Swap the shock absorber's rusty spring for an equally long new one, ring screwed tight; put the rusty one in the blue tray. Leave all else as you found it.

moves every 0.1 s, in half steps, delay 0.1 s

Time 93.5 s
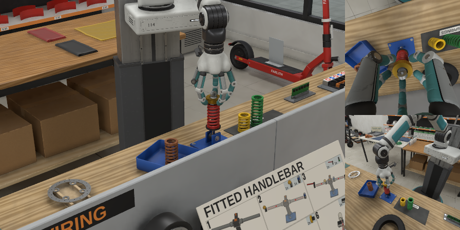C525 R528678660500600500596500471057t500464647i535488646m521530647r479529646l465489647e502565745

R497498503500398500500
R496498501500396500500
R496498501500396500500
R499498503500396500500
R499498503500396500500
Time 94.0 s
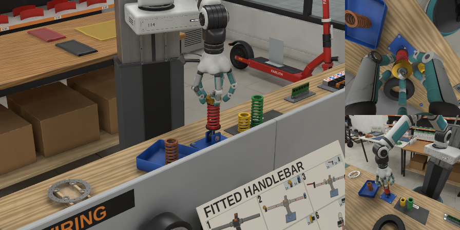C525 R528678660500600500583500556057t500464647i535488646m521530647r479529646l465489647e502566745

R498498501499398498500
R496498501499398498500
R496498501498396501500
R498498501498416501500
R499498503500458500500
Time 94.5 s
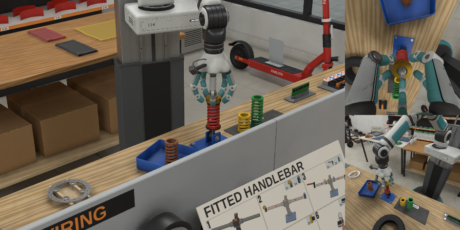C525 R528678660500600500501500600057t500464647i535488646m521530647r479529646l465489647e502565745

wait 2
Rt500502500m499498500l502500500
Rt500506500i496501501m497495500r502497501l505502500
Rl506502500
Rt500506500i496502501m497495500l506502500
Rt500506500i494502500m496495500r503495500l506502500
